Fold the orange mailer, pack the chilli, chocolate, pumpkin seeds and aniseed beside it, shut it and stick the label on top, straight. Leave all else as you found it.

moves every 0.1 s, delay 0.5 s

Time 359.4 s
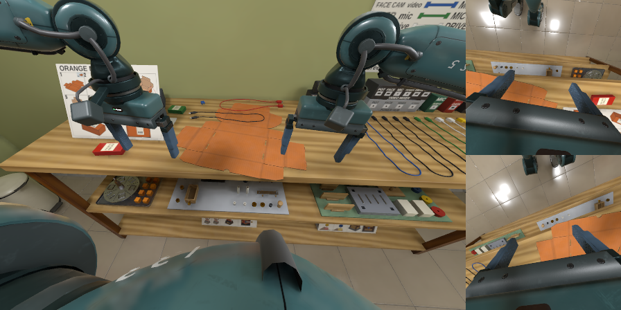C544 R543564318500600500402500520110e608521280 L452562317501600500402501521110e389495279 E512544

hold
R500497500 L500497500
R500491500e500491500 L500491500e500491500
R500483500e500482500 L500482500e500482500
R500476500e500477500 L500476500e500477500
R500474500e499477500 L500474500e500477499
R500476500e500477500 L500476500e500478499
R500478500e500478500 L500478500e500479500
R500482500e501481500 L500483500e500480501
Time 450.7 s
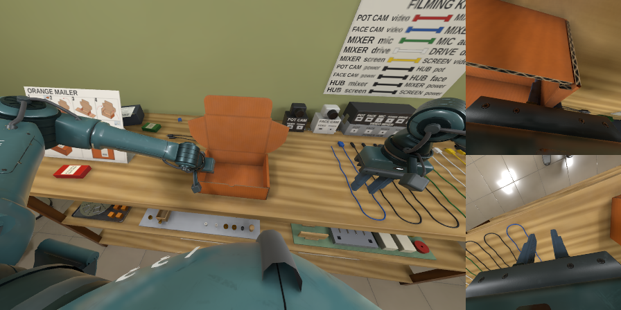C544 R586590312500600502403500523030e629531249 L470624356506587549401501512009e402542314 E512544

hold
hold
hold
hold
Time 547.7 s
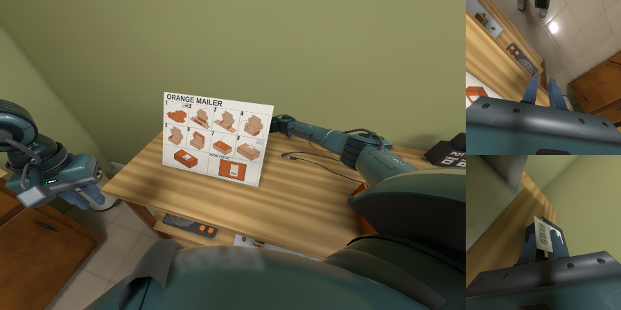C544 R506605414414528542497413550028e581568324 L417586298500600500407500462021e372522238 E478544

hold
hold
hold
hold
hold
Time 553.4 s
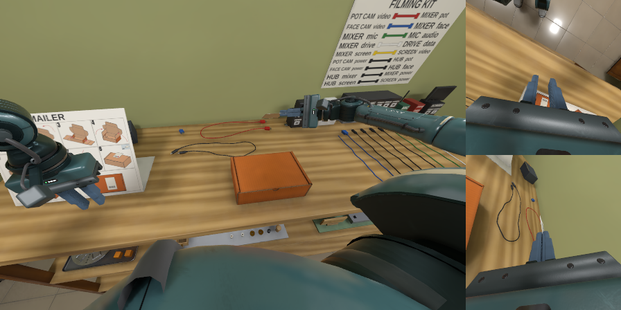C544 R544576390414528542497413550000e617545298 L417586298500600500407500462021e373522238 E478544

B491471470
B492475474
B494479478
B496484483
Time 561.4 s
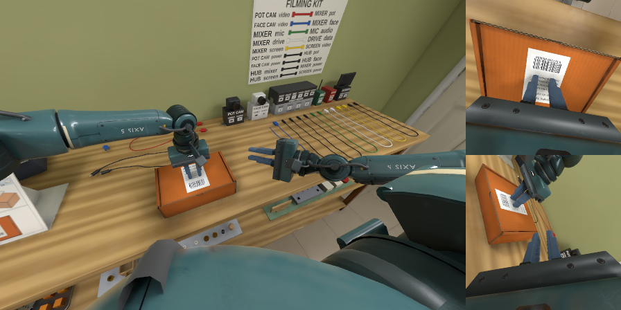C544 R511583340415522547502410544014e622542286 L467607335500600500408500462021e414533286 E478544

L500497500
L500492500
L500491501
hold
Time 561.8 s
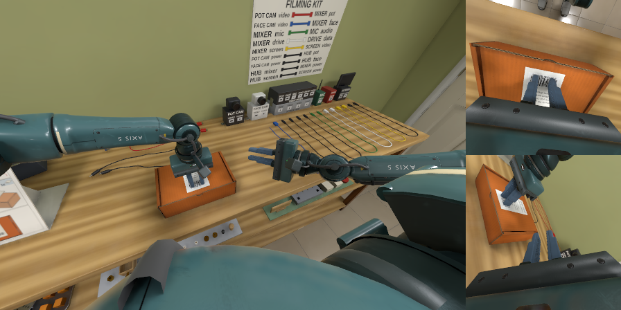C544 R511583340415522548502410544014e622543287 L470609328500600501408500462021e413532285 E478544

hold
hold
R506497505500500500540 L497478495
R513493509500500500540 L494457489500499500540
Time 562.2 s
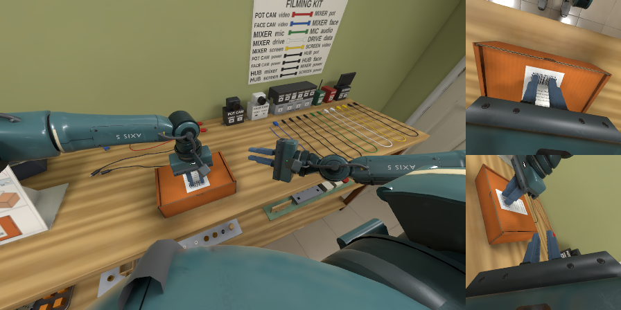C544 R511583340415522547502410544014e622542287 L470607328500600500408500462021e412531285 E478544

R515492509501500501540 L487459479500499500540e480471483
R514494508500500501540 L481475469500500500540e472479478
R514494510500500500540 L476481463499500500540e468484474
R515494510500500499540 L474480458499500500540
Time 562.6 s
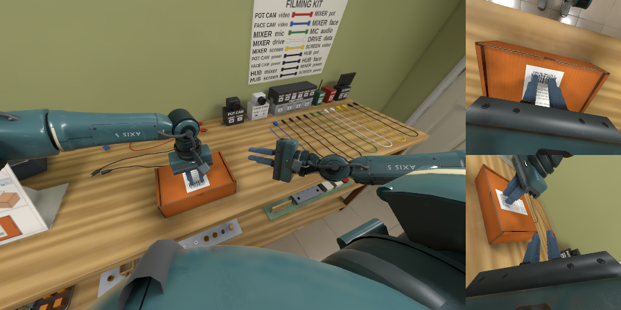C544 R512583340415522547502410545015e623542285 L469603327500600500408500462021e411529284 E478544

R512495507499499500540 L473479455499500500540
R506497503499499500540 L472479454499500500540
R501499501500500500540 L478484464499500500540
R500500500500500500532 L489492482500500500533
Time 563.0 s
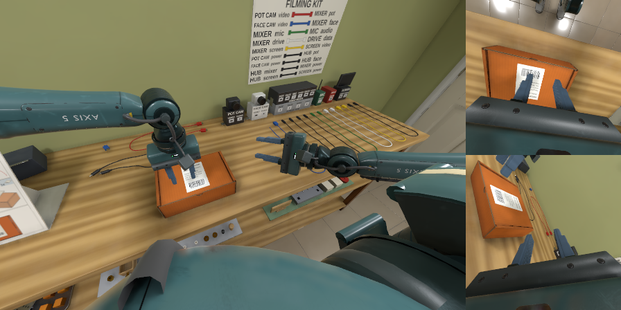C544 R518579345415521548503410544051e625542280 L462589316500600501408500461050e400519275 E478544

R500500501500500500500
L500501501499500500500
R500500500
hold
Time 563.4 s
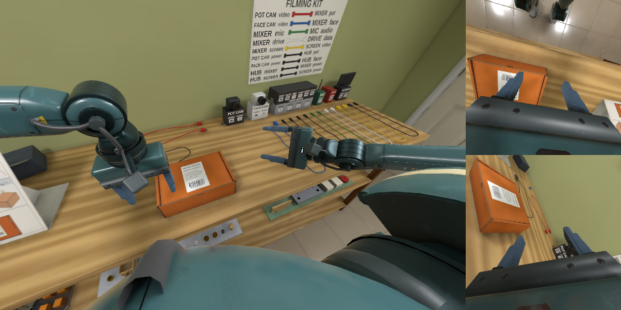C544 R522578347415521547502410544087e625538279 L451580298500600501408500461086e387514260 E478544

hold
hold
L500500500
hold
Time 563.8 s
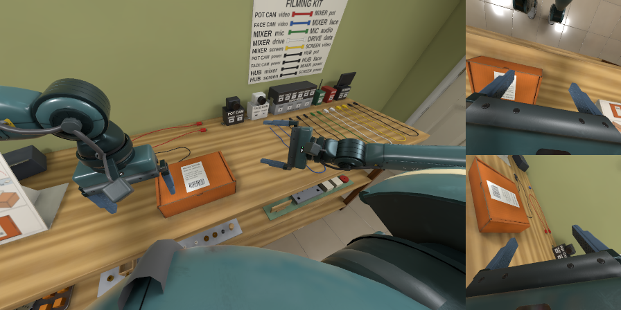C544 R522578347415521547502410544110e625538279 L450580297500600500408500461110e386514259 E478544

hold
hold
hold
hold
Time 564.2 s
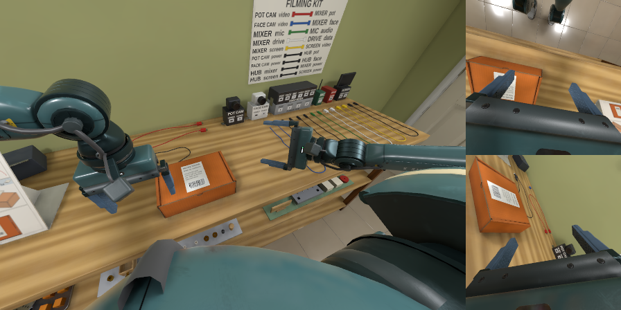C544 R522578347415521547502410544110e625538279 L450580297500600500408500461110e386514259 E478544

hold
hold
hold
hold
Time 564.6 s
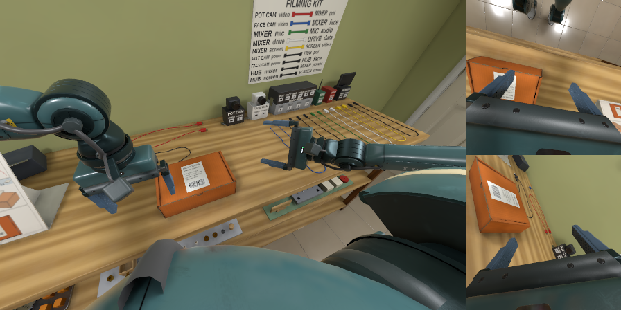C544 R522578347415521547502410544110e625538279 L450580297500600500408500461110e386514259 E478544

done
